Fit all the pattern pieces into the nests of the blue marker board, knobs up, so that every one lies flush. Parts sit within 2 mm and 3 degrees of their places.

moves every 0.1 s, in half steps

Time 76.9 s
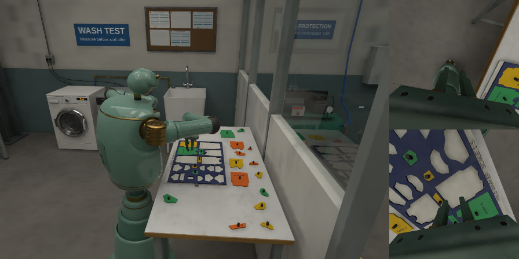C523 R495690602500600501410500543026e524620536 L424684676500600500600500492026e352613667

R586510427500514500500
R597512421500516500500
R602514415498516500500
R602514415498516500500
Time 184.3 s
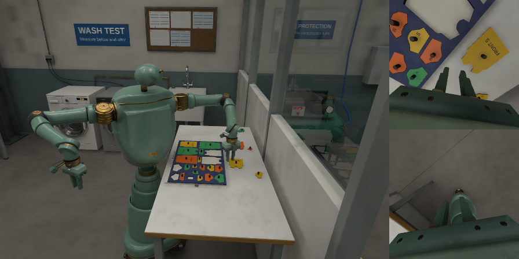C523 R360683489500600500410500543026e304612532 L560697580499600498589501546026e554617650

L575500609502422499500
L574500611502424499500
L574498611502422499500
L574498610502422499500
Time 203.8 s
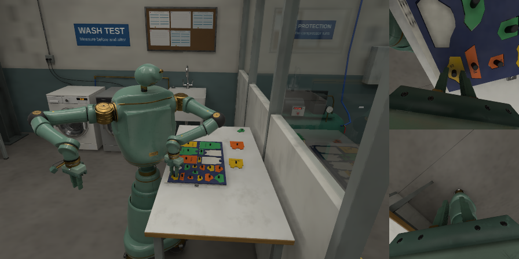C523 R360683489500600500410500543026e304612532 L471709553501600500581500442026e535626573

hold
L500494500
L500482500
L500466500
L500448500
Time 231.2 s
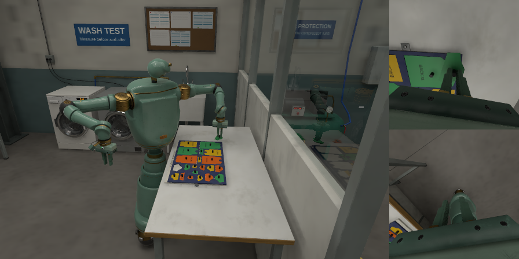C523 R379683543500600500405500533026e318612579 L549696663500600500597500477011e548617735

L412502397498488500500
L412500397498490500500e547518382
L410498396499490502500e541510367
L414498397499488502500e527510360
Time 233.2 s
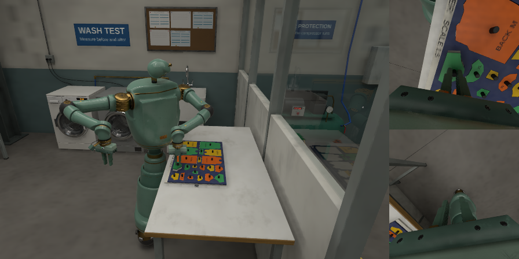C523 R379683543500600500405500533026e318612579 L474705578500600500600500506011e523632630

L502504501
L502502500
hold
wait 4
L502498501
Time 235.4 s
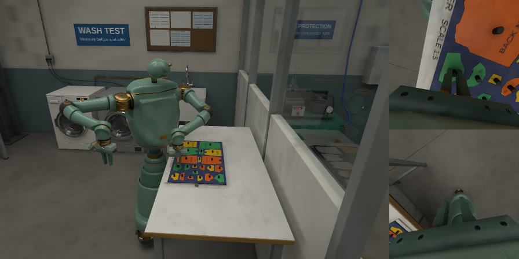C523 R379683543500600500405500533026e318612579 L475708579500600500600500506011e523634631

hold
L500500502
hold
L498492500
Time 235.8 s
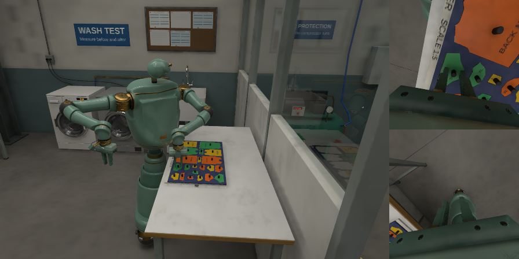C523 R379683543500600500405500533026e318612579 L475708579500600500600500506026e523634631

L500478500
L505462505
L512450516
L529442534
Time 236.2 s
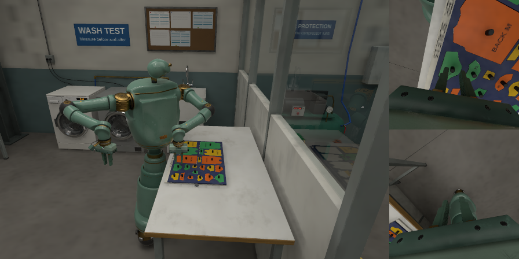C523 R379683543500600500405500533026e318612579 L476701580500600499600500506026e526629632

L549440559500500500500
L566450581
L578466597
L584482606
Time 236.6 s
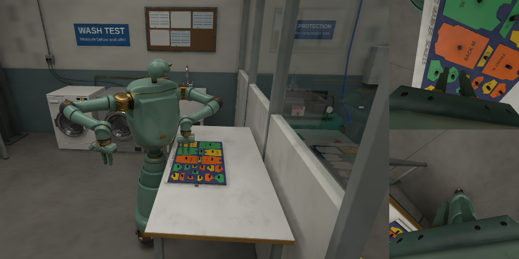C523 R379683543500600500405500533026e318612579 L487692593500600499600500506026e542621645

L587492609e575494618
L589498609
L590500613
L589502611
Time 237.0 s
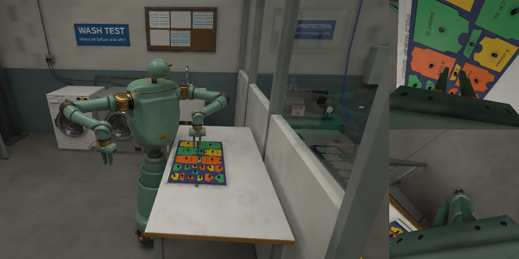C523 R379683543500600500405500533026e318612579 L508690618499600499600501506026e556620672

L587502611
L589500611
L589500611503500497500
L589498611
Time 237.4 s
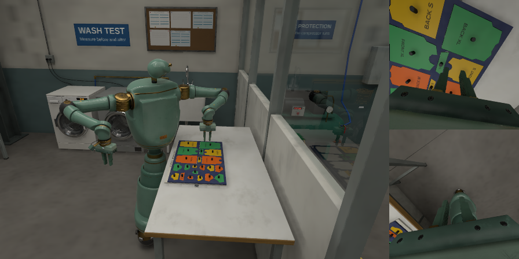C523 R379683543500600500405500533026e318612579 L525690637499600499600501506026e558619705

L589490611
L590482613
L587476611
L581476602504500499500
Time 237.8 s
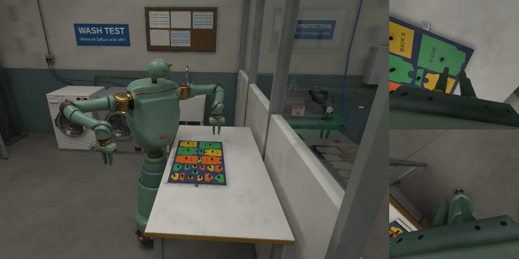C523 R379683543500600500405500533026e318612579 L543688660499600499600501506026e548617735

L569480587
L551486562
L529492536
L512496516
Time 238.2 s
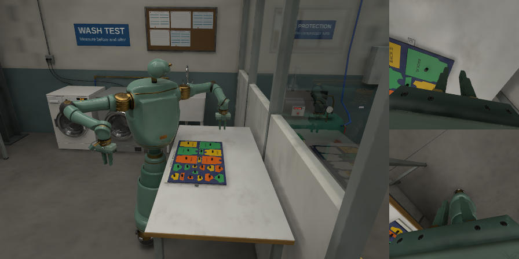C523 R379683543500600500405500533026e318612579 L557684675499600499600501506026e540615746

hold
hold
hold
hold
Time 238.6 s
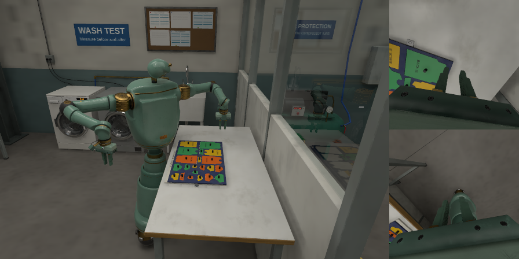C523 R379683543500600500405500533026e318612579 L557684676500600500600500506026e540615746

hold
hold
hold
hold
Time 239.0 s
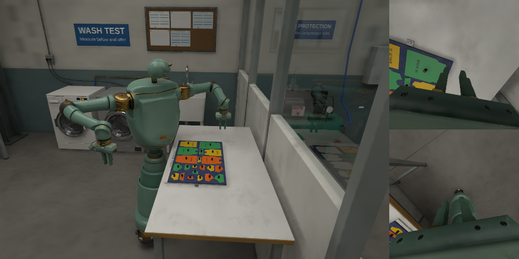C523 R379683543500600500405500533026e318612579 L557684676500600500600500506026e540615746

done
